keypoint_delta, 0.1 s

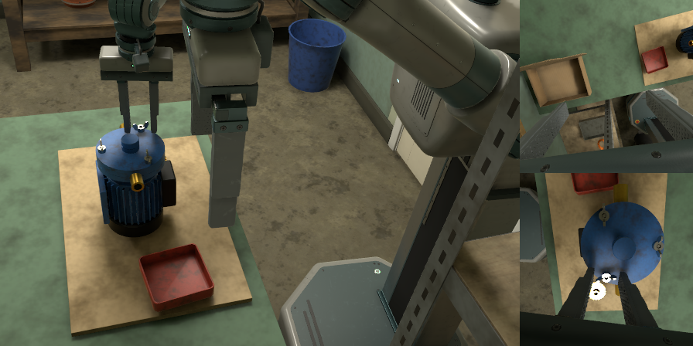R -171 715 920, 0 100 0, -99 0 -11, 40. L -13 387 440, 0 100 0, -20 0 98, 128. Camera 1761, 6 66 74, 100 -9 0

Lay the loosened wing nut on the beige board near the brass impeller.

R501500500497500476502500524 L500500500500500500500500500
